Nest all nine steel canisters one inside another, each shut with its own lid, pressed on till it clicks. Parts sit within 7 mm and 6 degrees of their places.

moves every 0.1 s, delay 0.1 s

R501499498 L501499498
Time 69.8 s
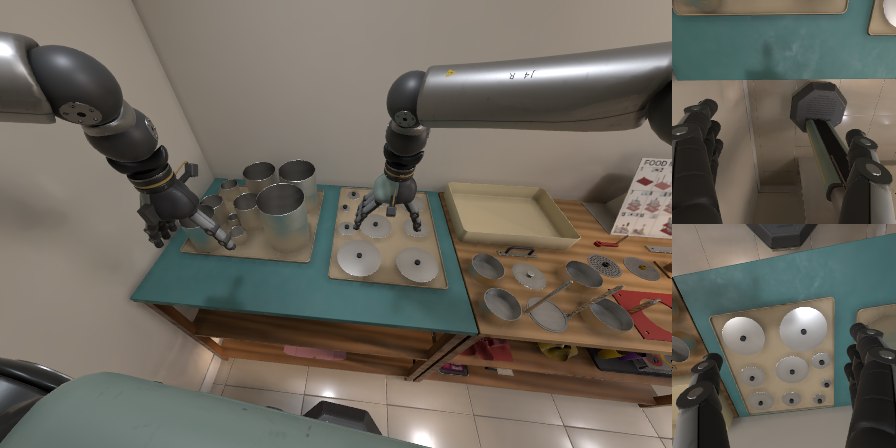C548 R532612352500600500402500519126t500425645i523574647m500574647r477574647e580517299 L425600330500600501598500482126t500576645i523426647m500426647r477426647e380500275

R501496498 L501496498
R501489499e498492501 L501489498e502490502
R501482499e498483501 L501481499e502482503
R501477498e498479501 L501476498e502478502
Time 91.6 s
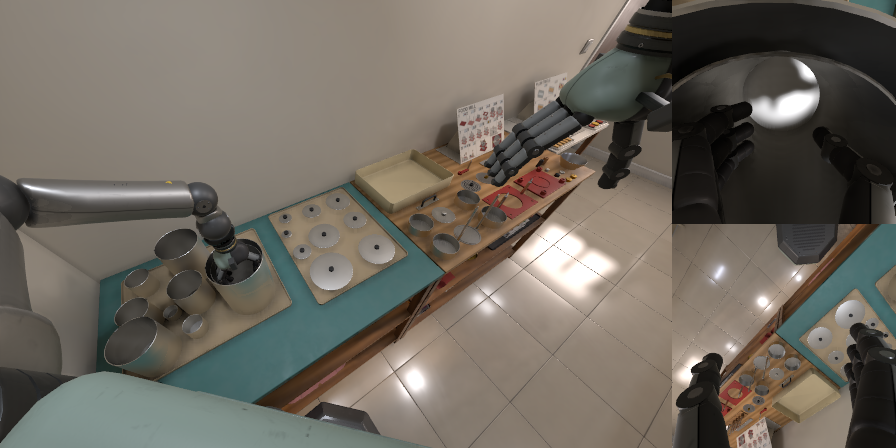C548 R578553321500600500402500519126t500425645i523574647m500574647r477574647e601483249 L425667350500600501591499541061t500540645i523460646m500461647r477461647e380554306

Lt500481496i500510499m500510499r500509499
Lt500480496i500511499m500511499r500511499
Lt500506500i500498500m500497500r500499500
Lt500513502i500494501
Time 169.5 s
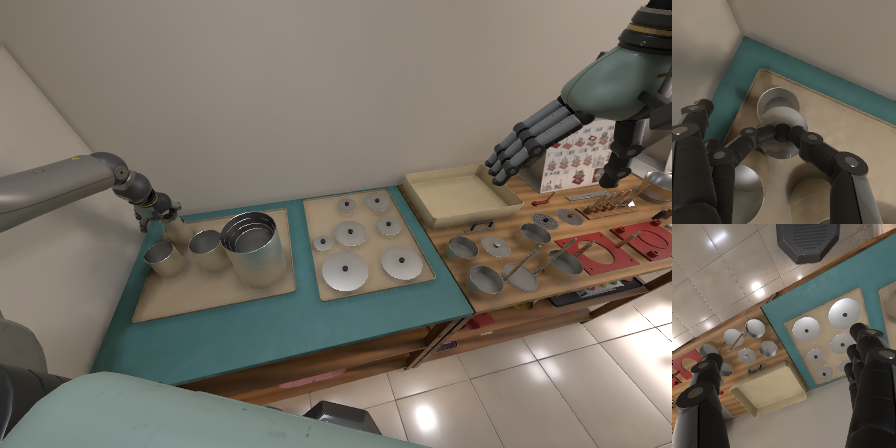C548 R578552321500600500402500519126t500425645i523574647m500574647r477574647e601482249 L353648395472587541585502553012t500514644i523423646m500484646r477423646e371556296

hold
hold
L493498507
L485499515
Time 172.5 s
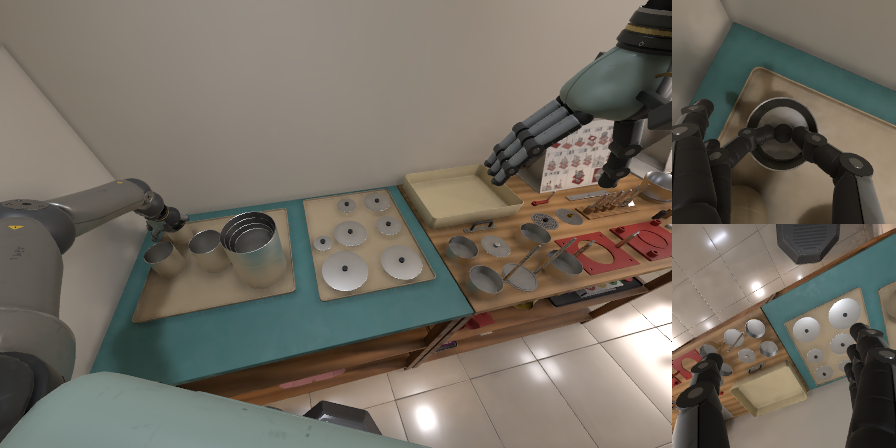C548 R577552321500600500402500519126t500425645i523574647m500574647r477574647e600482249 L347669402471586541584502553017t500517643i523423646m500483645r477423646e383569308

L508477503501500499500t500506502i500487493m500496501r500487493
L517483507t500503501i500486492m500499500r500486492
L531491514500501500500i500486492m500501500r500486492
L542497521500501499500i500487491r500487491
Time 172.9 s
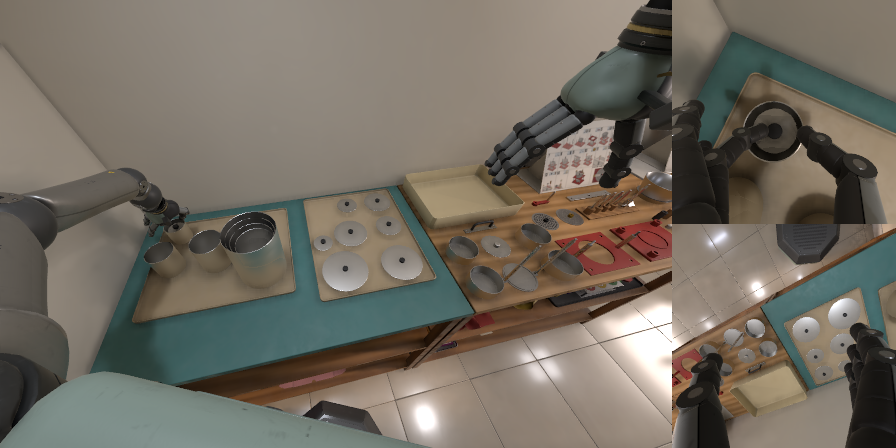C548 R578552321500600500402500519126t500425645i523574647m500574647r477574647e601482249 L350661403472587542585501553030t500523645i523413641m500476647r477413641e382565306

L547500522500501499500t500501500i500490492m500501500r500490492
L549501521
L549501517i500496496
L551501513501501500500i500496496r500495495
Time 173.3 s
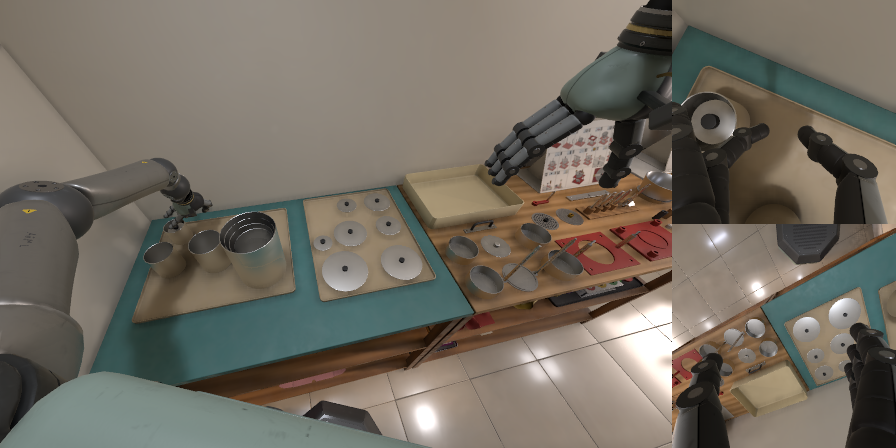C548 R578552321500600500402500519126t500425645i523574647m500574647r477574647e601482248 L370661413474587542585500552029t500524645i523402633m500477647r477403634e391566314

L551501510
L553502510
L552503509
L554503506i500496496
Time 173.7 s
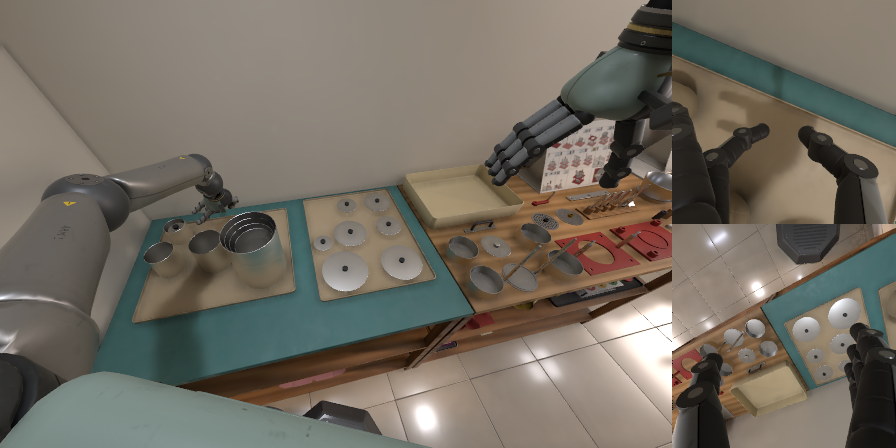C548 R577552321500600500402500519126t500425645i523574647m500574647r477574647e601482249 L392663419474586543586500551029t500524645i523403634m500477647r477402633e402568321

L554503503500501500500
L554503499
L553502495
L552502493i500496497
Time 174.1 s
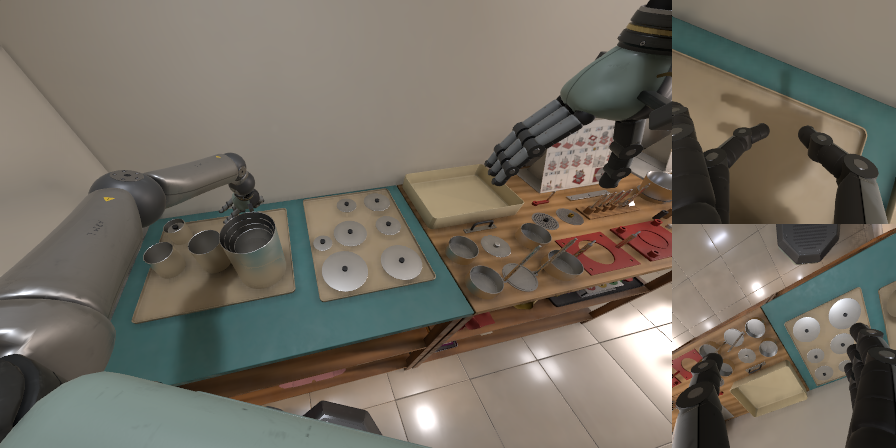C548 R577552321500600500402500519126t500425645i523574647m500574647r477574647e600482248 L416665421475586543586500550029t500524645i523403634m500477647r477402633e413569325

L552503490500501500500
L552503487
L551503484i500496496
L550503482e528502505
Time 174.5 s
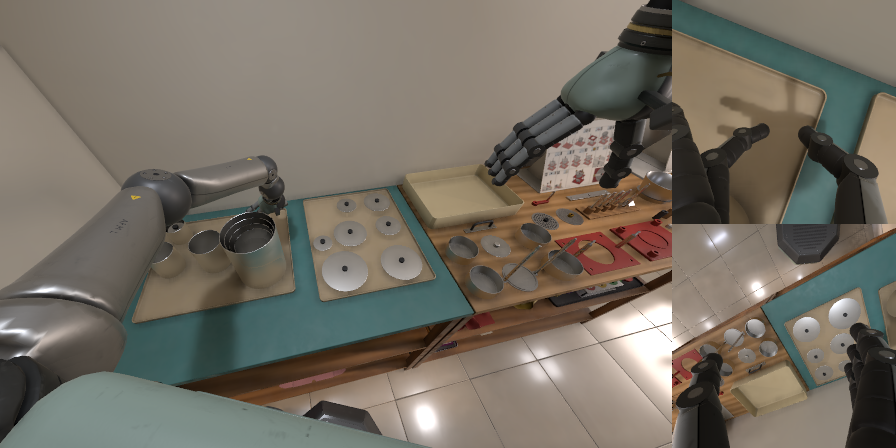C548 R577552321500600500402500519126t500425645i523574647m500574647r477574647e600482248 L439666418475586544587500550029t500524645i523401632m500477647r477402633e422571328

L549502480i500496497
L549502478499501500500i500498498
L548503474i500497497
L546502472
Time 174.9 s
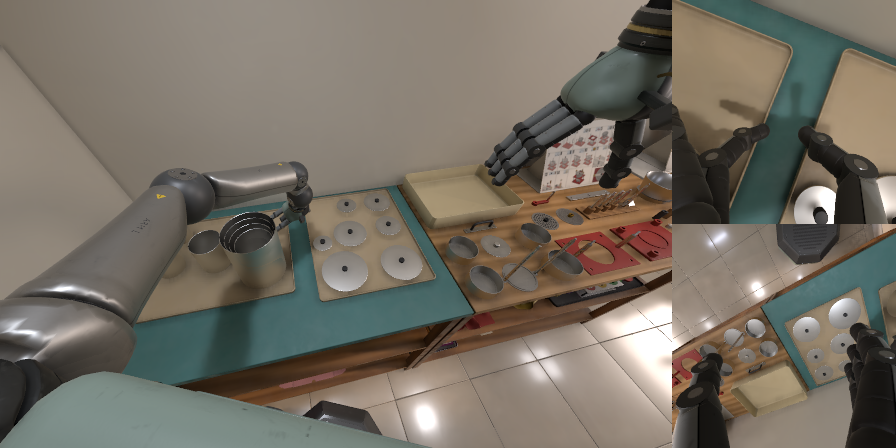C548 R577552321500600500402500519126t500425645i523574647m500574647r477574647e600482248 L461668410475587544587500549029t500524645i523399631m500477647r477402633e433572329

L544502471
L542503471500501500500
L534502476
L526501481
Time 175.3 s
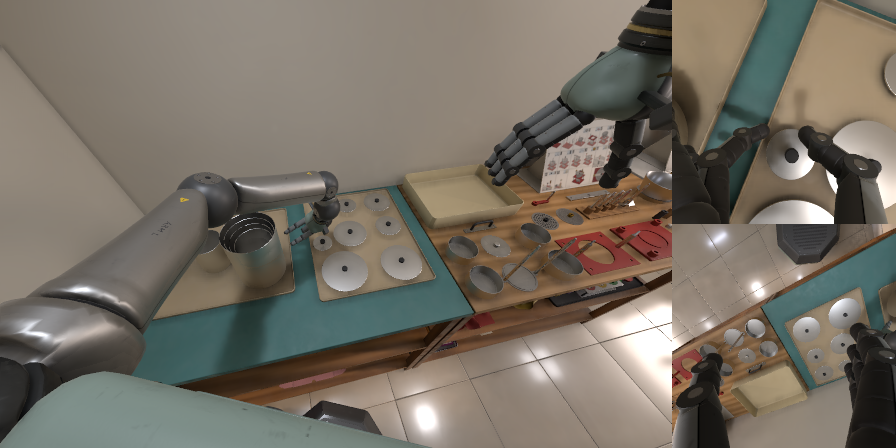C548 R577552321500600500402500519126t500425645i523574647m500574647r477574647e600482248 L480669398476587544587500548029t500524645i523397629m500477647r477402633e442574329

L514500490
hold
L498499499
hold
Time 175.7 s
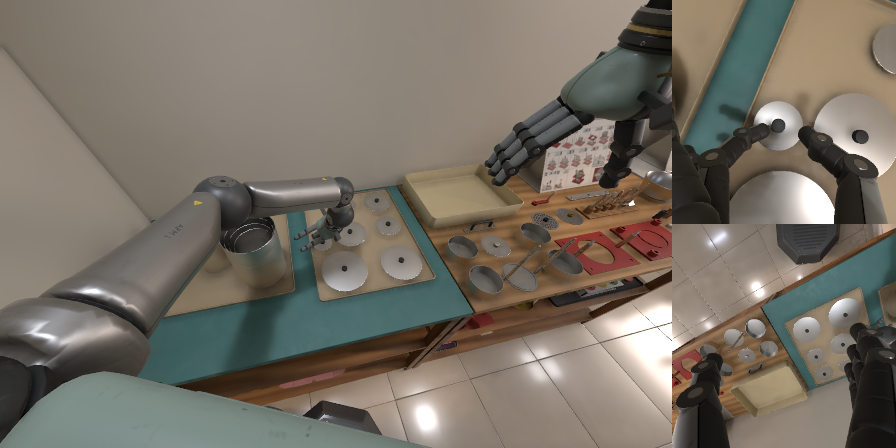C548 R577552321500600500402500519126t500425645i523574647m500574647r477574647e600482248 L488670393476587544588500548029t500524645i523397629m500477647r477402633e447575329

L498501499
L496509500
L494518500
L495519500
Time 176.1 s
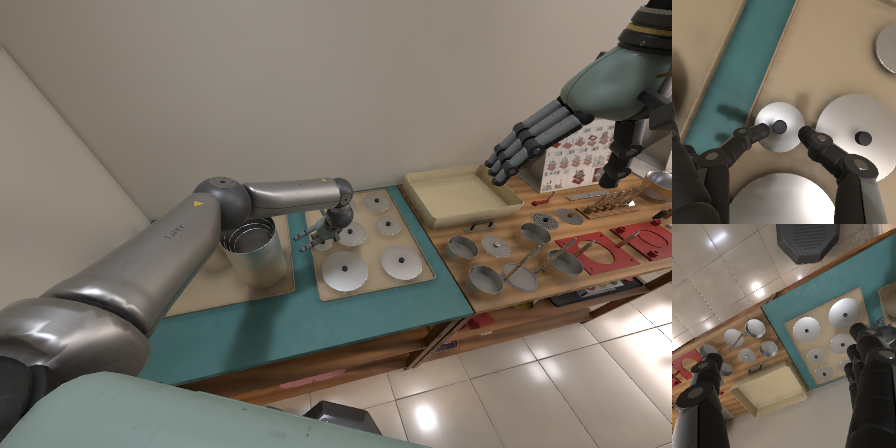C548 R577552321500600500402500519126t500425645i523574647m500574647r477574647e600482248 L487672393476587544588500548029t500524645i523397629m500477647r477402633e447576329

L497516499
L499512499
L500509499
L500505498
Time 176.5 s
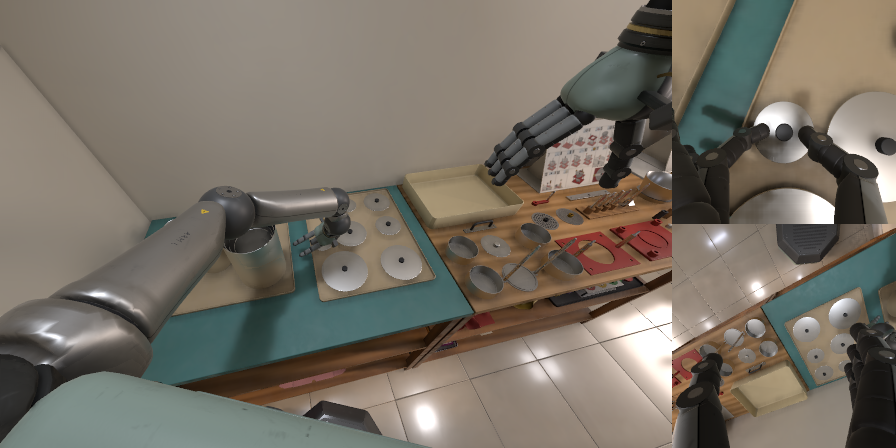C548 R577552321500600500402500519126t500425645i523574647m500574647r477574647e600482248 L486679394476587544588500548029t500524645i523397629m500477647r477402633e448580327

Lt500498500m500502500
L499500499t500495500m500505500
Lm500505500
Lt500495500m500505500
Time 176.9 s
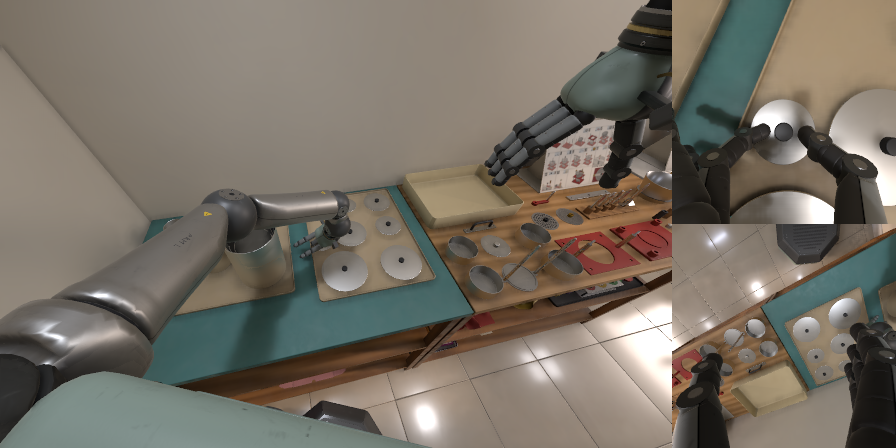C548 R577552321500600500402500519126t500425645i523574647m500574647r477574647e600482248 L486681394476587544588500548026t500523645i523397629m500479647r477402633e449581327

Lt500495500m500505500
Lt500495500m500501500
Lt500494500
L499501499t500494500
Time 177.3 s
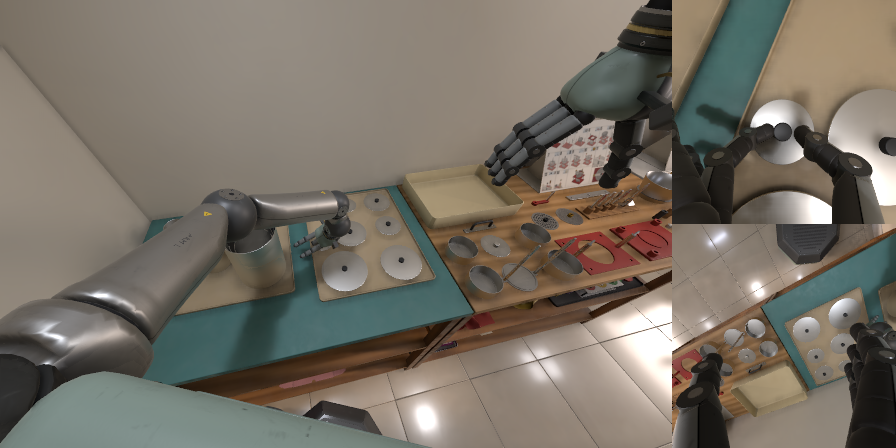C548 R577552321500600500402500519126t500425645i523574647m500574647r477574647e600482249 L486681394476587544588500548019t500519645i523397629m500482647r477402633e449581327

Lt500494499
L498499498t500493499
L498489498
L498479500t500495498i500501501m500510497
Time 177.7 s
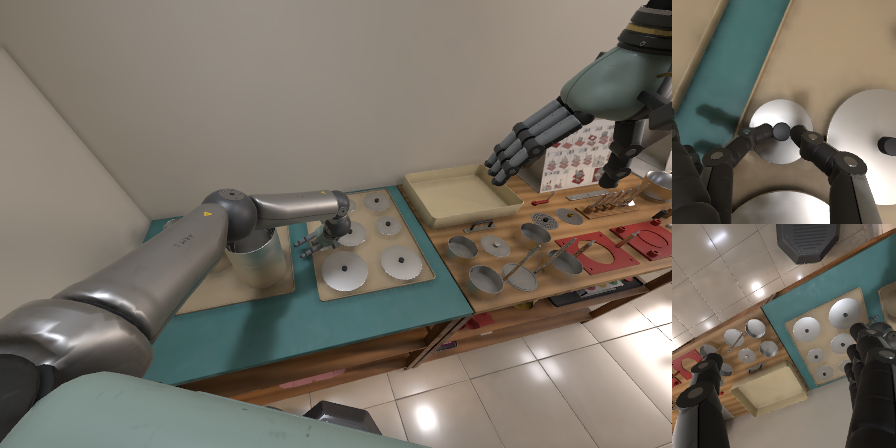C548 R577553321500600500402500519126t500425645i523574647m500574647r477574647e600482249 L486681394476587544588500548016t500515645i523397629m500481647r477402633e448581327

L491479506500499500500t500487493i500505504m500526488r500498498
L480488512500498500500t500485493i500506505m500528487r500502502
L468492520500497500500t500488494i500506505m500521491r500505504
L460494525500497500500i500506505r500505504
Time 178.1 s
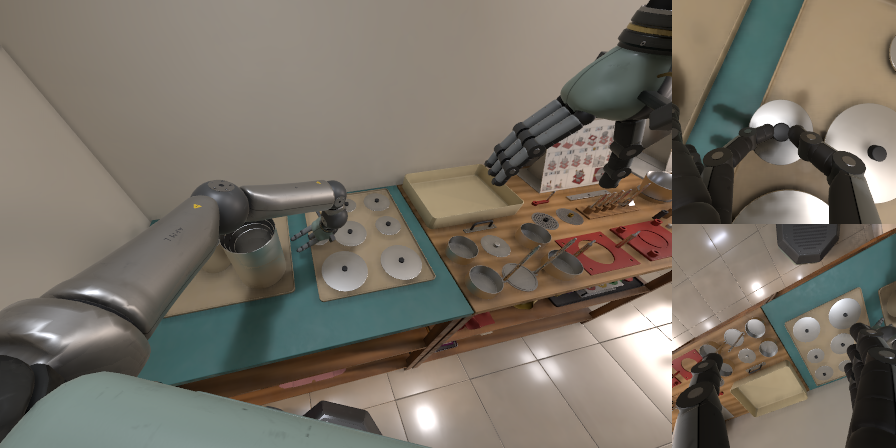C548 R577552321500600500402500519126t500425645i523574647m500574647r477574647e600482248 L482674396475587543587500549013t500513645i523401632m500483646r477404635e445577329

L456494527500497500500i500506505r500505503
L455493526500497500500i500507505r500504503
L455492523501497500500t500488495i500507504
L453492521501497500500i500506504
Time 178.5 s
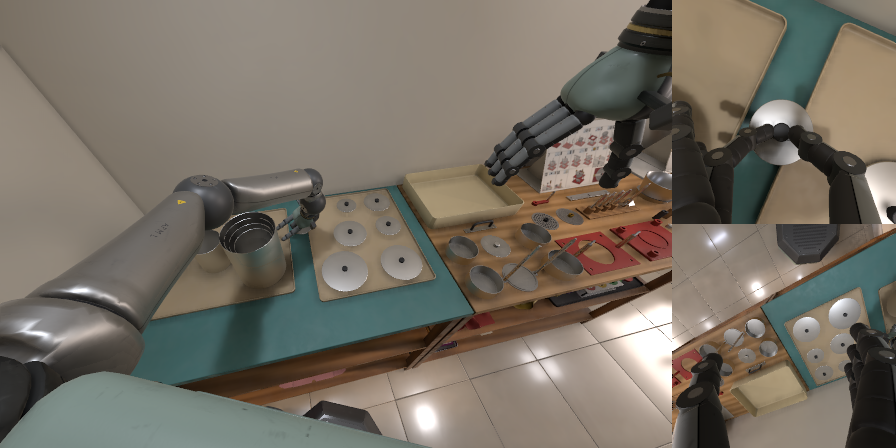C548 R577552321500600500402500519126t500425645i523574647m500574647r477574647e600482248 L464672408473587542585501553013t500513645i523408638m500483646r477411640e438574329

L452492518500496500500i500506504
L452492515500496500500i500506503
L450492513501496500500i500502501
L449492511501497500500i500501500
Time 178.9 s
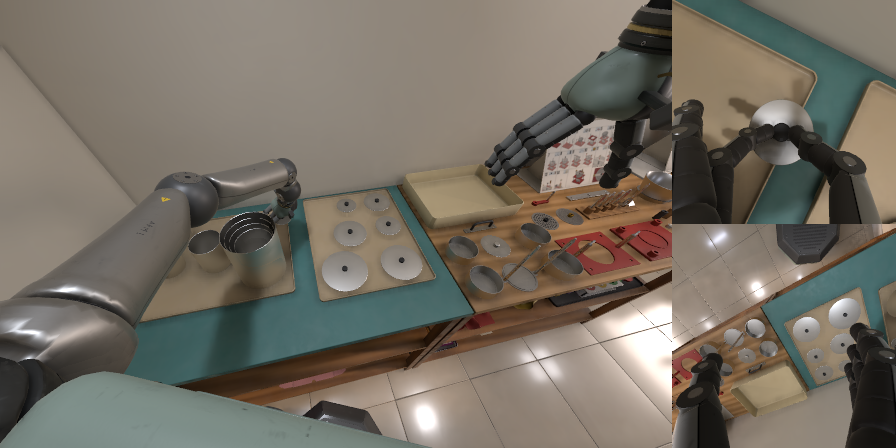C548 R577552321500600500402500519126t500425645i523574647m500574647r477574647e600482248 L443668417471587540581500558013t500513645i523416643m500483646r477411640e431573329

L449492507500497500500i500502501
L449491503500496500500
L449491500501496500500
L449492497501496500500
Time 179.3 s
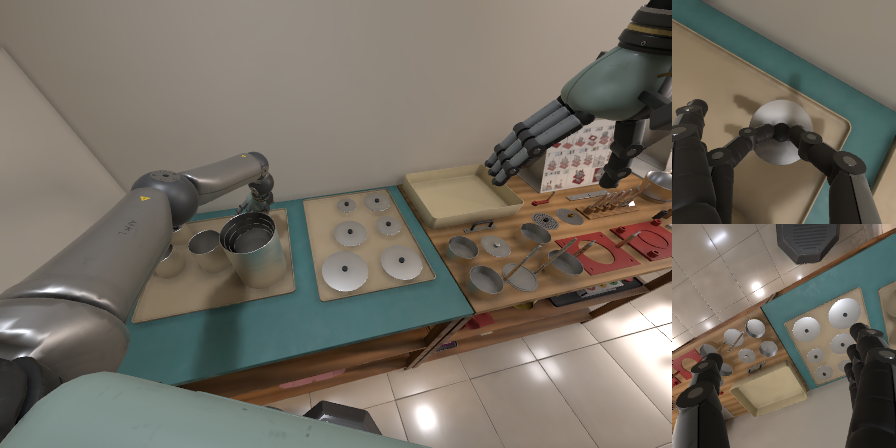C548 R577552321500600500402500519126t500425645i523574647m500574647r477574647e600482248 L421665421469587539578500563013t500513645i523418644m500483646r477411640e423571328

L450492494500496500500
L449491491500496500500
L450492488500497500500
L451492485500497500500
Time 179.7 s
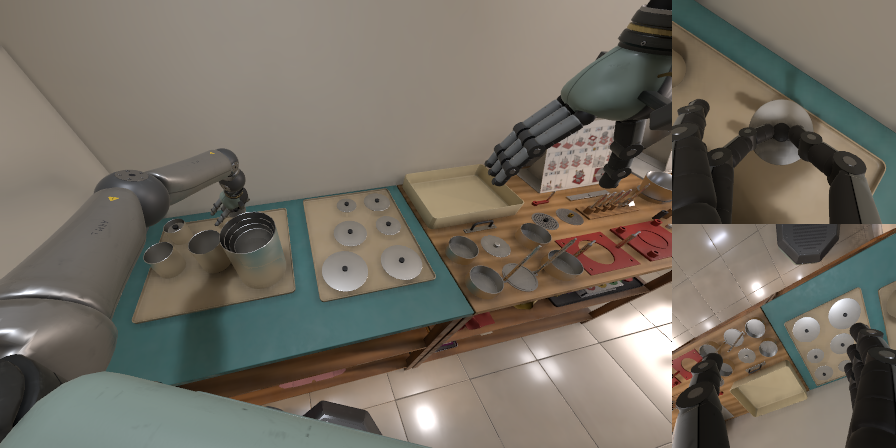C548 R577552321500600500402500519126t500425645i523574647m500574647r477574647e601482248 L398662419467587537574500567013t500513645i523419644m500483646r477411640e411569325

L452491483500496500500
L453492482500496500500
L454492480500497500500
L456492478500498501500
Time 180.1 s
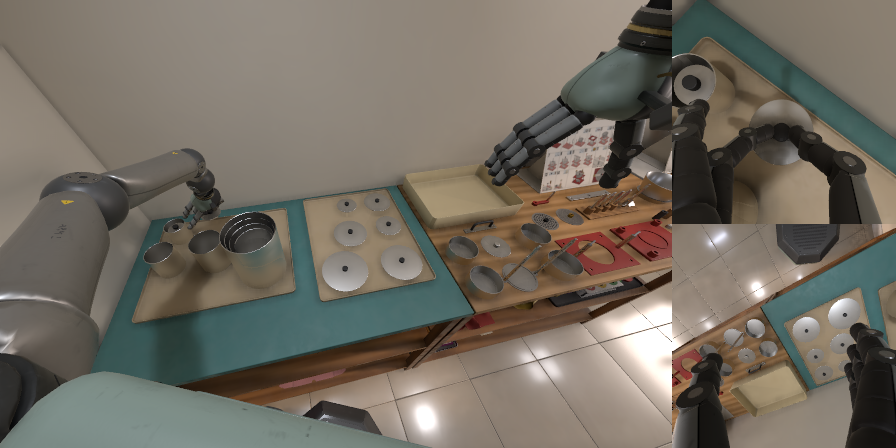C548 R577552321500600500402500519126t500425645i523574647m500574647r477574647e601482248 L376660413465587535570500571013t500513645i523419644m500483646r477411640e398566319

L464493480
L474495483500499500500
L480497486
L483498487
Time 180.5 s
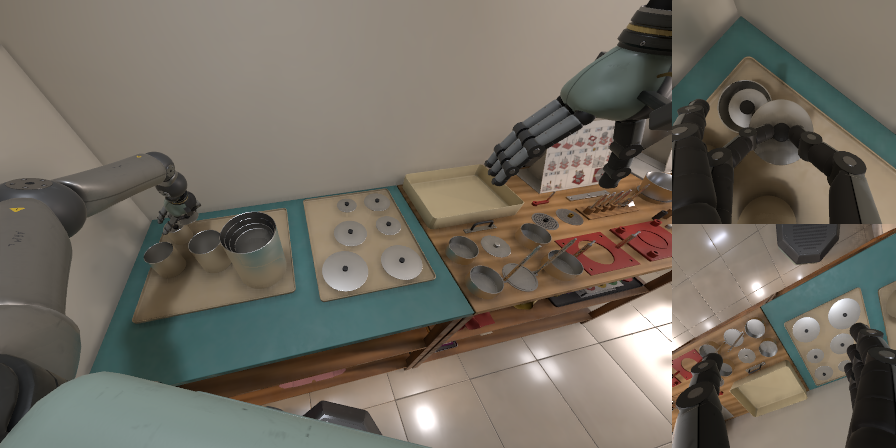C548 R577552321500600500402500519126t500425645i523574647m500574647r477574647e601482249 L360658405464587534569500573013t500513645i523419644m500483646r477411640e388564312

L486501489
L490503492
L495502495
L499500497
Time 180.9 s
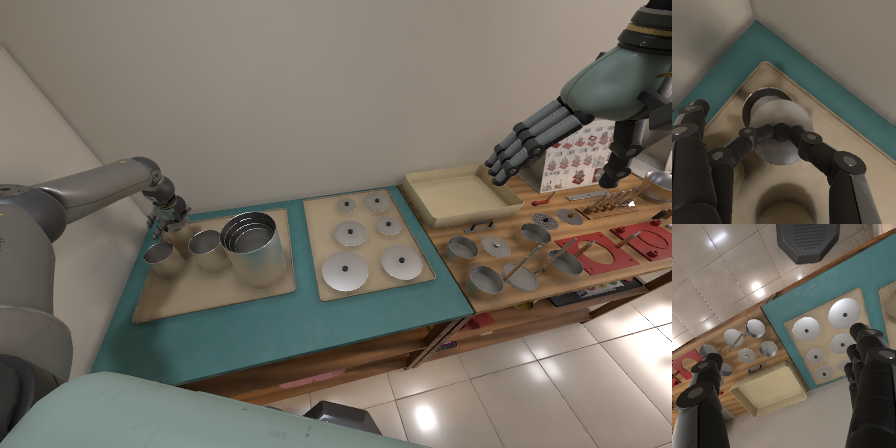C548 R578552321500600500402500519126t500425645i523574647m500574647r477574647e601482249 L353659401464587534569500573013t500513645i523419644m500483646r477411640e383564308

hold
hold
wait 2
L502498498
hold
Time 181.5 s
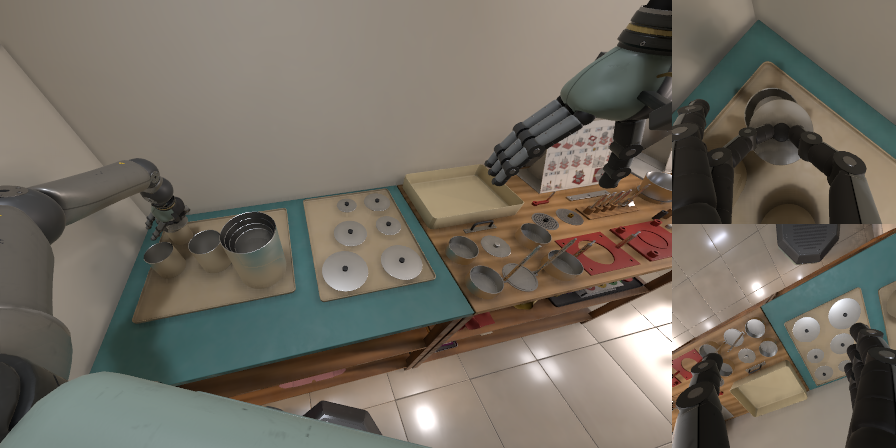C548 R578552321500600500402500519126t500425645i523574647m500574647r477574647e601482249 L353659401464587534569500573013t500513645i523419644m500483646r477411640e383564308

hold
hold
L491498501
L483499502
L486505501
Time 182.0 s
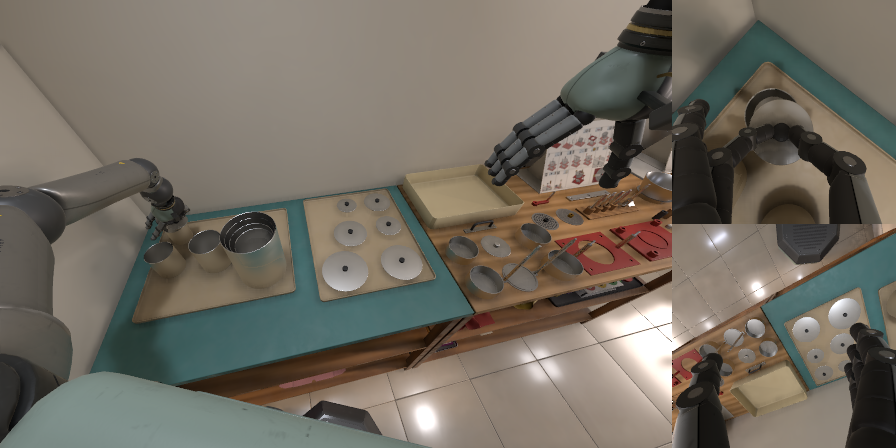C548 R578552321500600500402500519126t500425645i523574647m500574647r477574647e601482249 L351659401464587534569500573013t500513645i523419644m500483646r477411640e384564308

L493509500
L498509499501500500500
L501508498
L500506498
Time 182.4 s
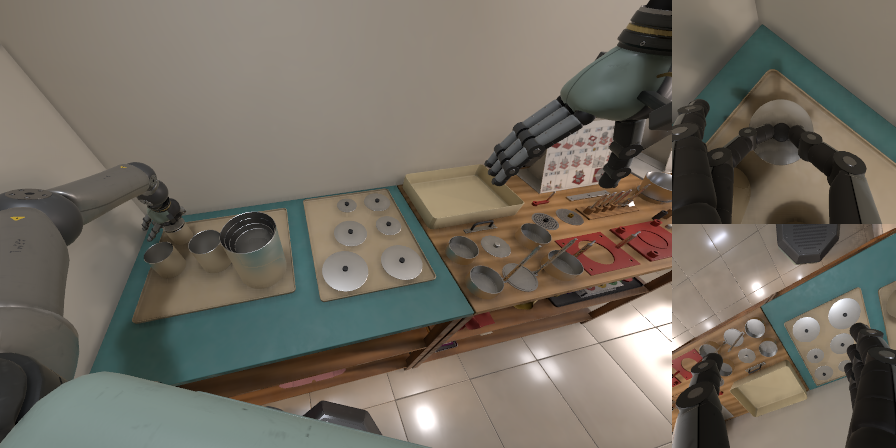C548 R578552321500600500402500519126t500425645i523574647m500574647r477574647e601482248 L347663402464587534569500573013t500513645i523419644m500483646r477411640e386567310

L501506498
L501510498t500485493i500501500m500525489
L501513498t500483492m500528487
L500513498t500480490i500501500m500532484
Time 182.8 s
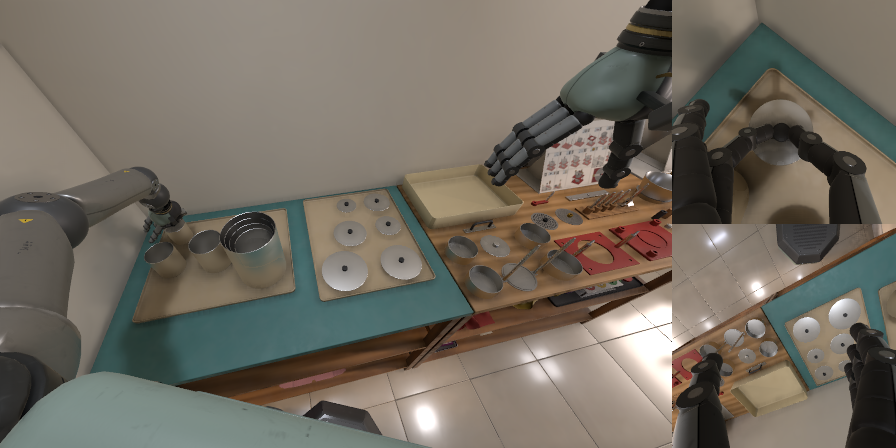C548 R577552321500600500402500519126t500425645i523574647m500574647r477574647e600483250 L346664403463586535568499573013t500513644i523420644m500483646r477411640e387569312

Lt500478489i500502501m500535481
Lt500475487m500538478
Lt500474486m500540476
L500511498
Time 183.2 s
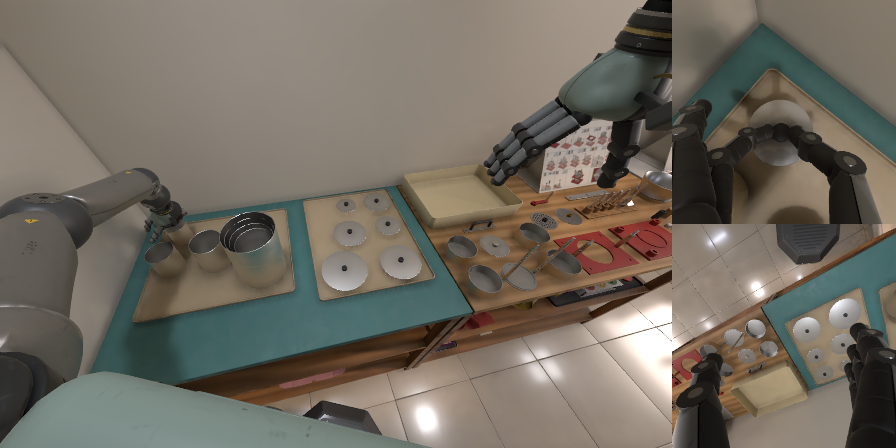C548 R577553322500600500402500519126t500425645i523574647m500574647r477574647e600483251 L346664403463586536568499573012t500513644i523422645m500483646r477411640e387570312

L501502498
L501489498
L502471498499499500500
L503455494500497501500
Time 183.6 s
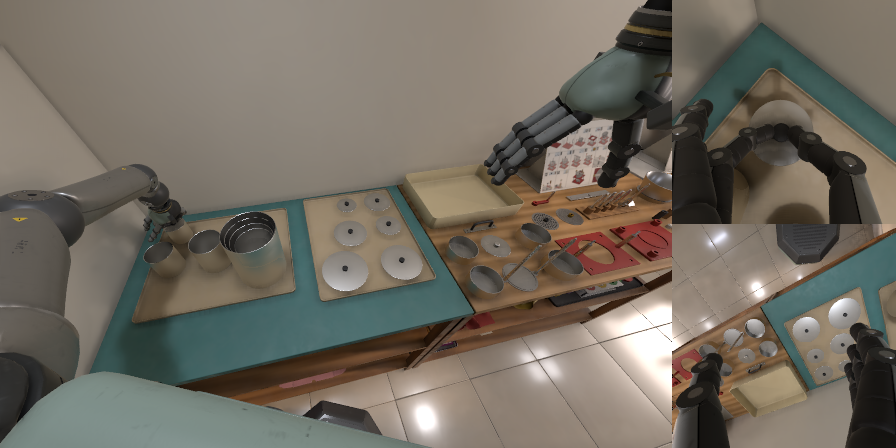C548 R578552321500600500402500519126t500425645i523574647m500574647r477574647e601482248 L347662402464587534568500573012t500513644i523422645m500483646r477411640e387568310

L509449484500494501500
L513450476499491501500
L516457473499488500500
L517470471499486500500
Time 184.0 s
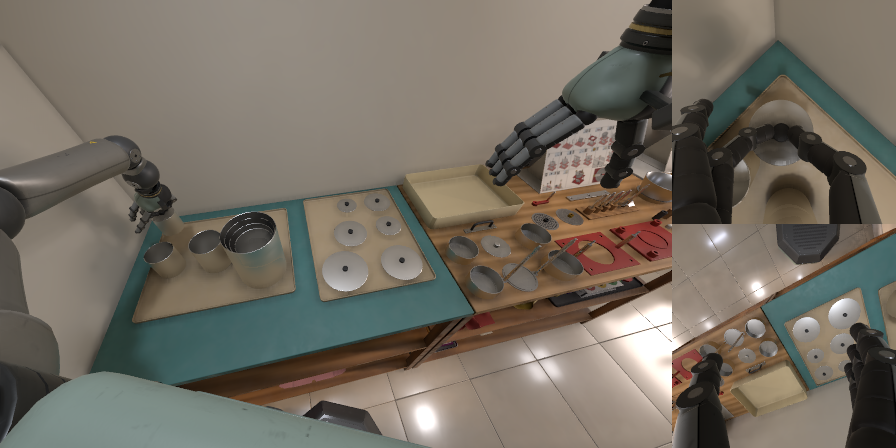C548 R578552321500600500402500519126t500425645i523574647m500574647r477574647e601483249 L351641395459586530560501580012t500513644i523422645m500483646r477411640e378557304

L518485468499484500500
L519496466499484500500
L517500470499488500500
L512500478499494500500
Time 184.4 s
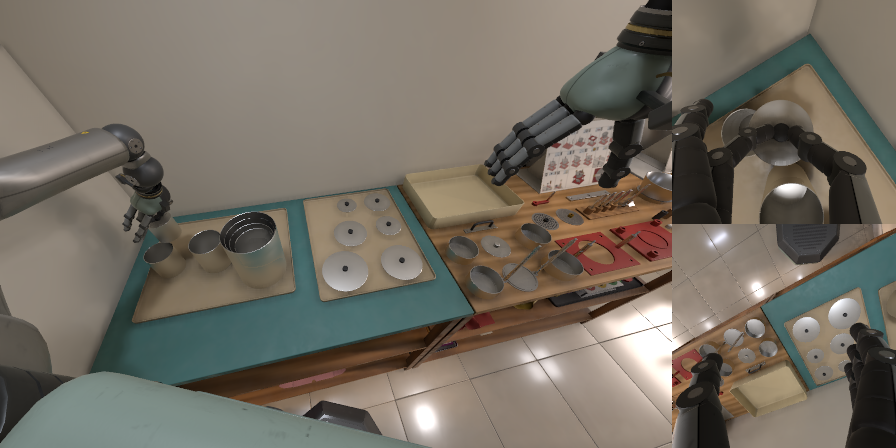C548 R578552321500600500402500519126t500425645i523574647m500574647r477574647e601482248 L358636381454586520541501591012t500513644i523422645m500483646r477411640e374554299

L506499488
L503499495
hold
hold
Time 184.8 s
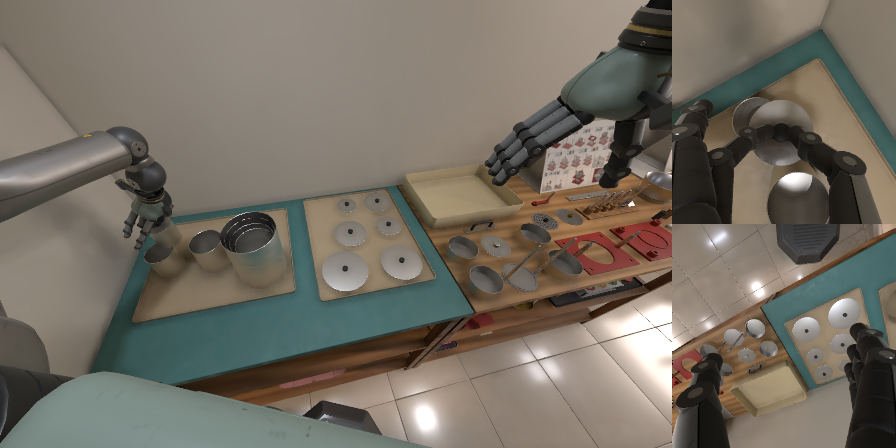C548 R578552321500600500402500519126t500425645i523574647m500574647r477574647e601482249 L360637377453587518538502592012t500513644i523422645m500483646r477411640e373554298

hold
hold
hold
L491498485
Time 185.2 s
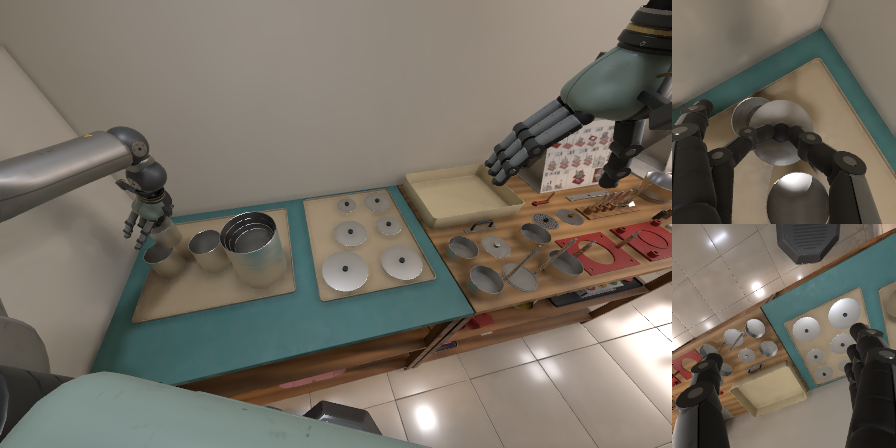C548 R578552321500600500402500519126t500425645i523574647m500574647r477574647e601482248 L360637377453587518538502592012t500513644i523422645m500483646r477411640e373554298

L482499474
L482503473
L488509481
L494519489e499501498
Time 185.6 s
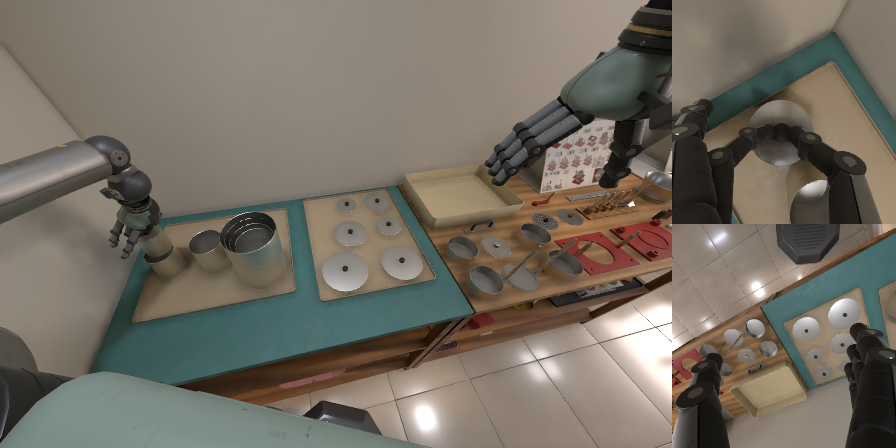C548 R578552321500600500402500519126t500425645i523574647m500574647r477574647e601482249 L354638369453587518538502592012t500513644i523422645m500483646r477411640e368554290

L500528497e504503506
L503535501
L502540498
L501534497
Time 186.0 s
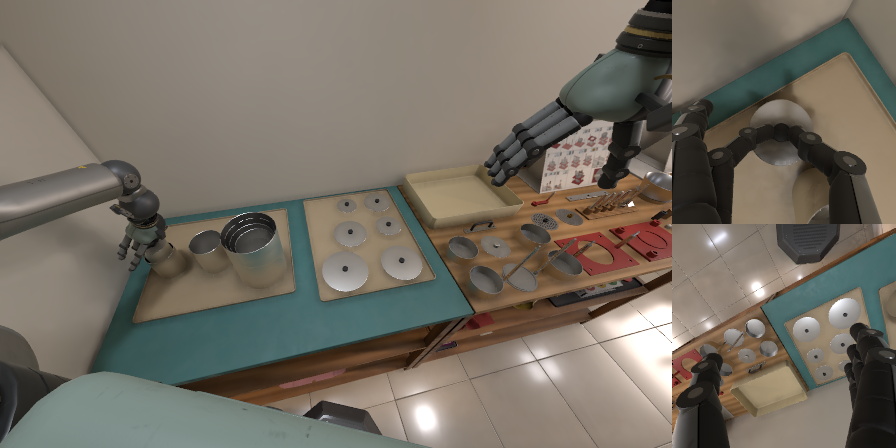C548 R578553321500600500402500519126t500425645i523574647m500574647r477574647e601483249 L353653368453587517538502592012t500513644i523422645m500483646r477411640e368557290

L500523497
L501515498500500500500
L502510498
L502504499
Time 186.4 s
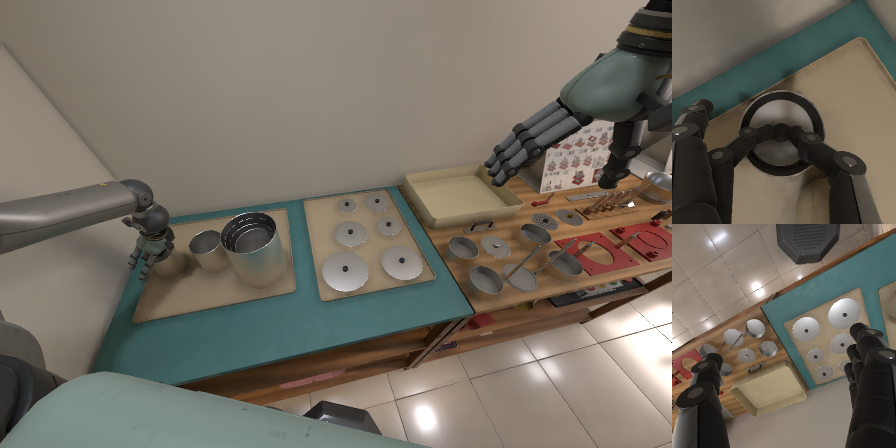C548 R578553321500600500402500519126t500425645i523574647m500574647r477574647e601483249 L353664367453587517538502592012t500513644i523422645m500483646r477411640e371561294

hold
hold
hold
L501502499t500481490m500532484
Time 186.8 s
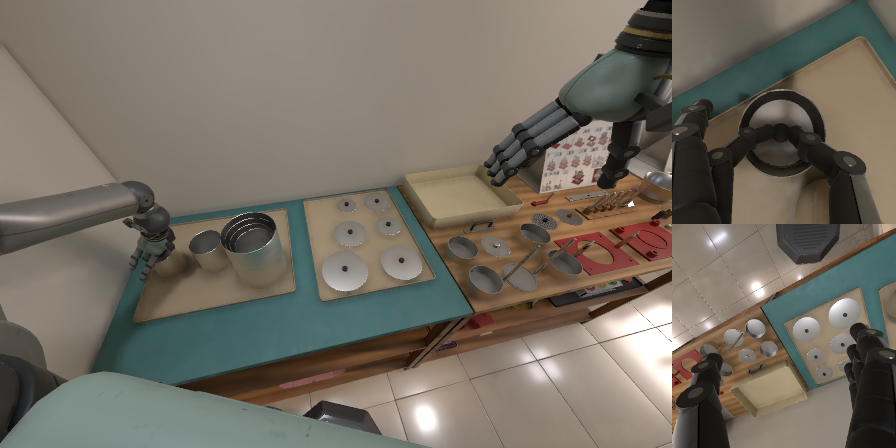C548 R577553321500600500402500519126t500425645i523574647m500574647r477574647e601483249 L353664368453586518538502592012t500512644i523422645m500483646r477411640e370561294

Lt500493497m500512496
Lt500501500m500501500
Lm500500499
Lt500502500m500500499
